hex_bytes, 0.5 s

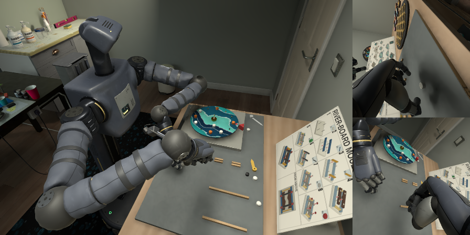R 36 556 422, 0 100 0, 62 0 78, 0, tips 21 44 80, 17 48 124, 6 44 75, -10 40 66, -23 39 60. L -10 693 544, 59 80 -12, 14 5 99, 39, tips 15 -10 117, 15 -86 121, 6 -44 74, -10 -40 66, -21 -39 59. Base. Camera 742, -3 64 77, 100 5 0

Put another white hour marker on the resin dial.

800800800800800800FFF80080080080080080080080080080080080080080080080A80782D7A0AD5678D1D80779C7E38118BF788800800800800800800800800800800800800
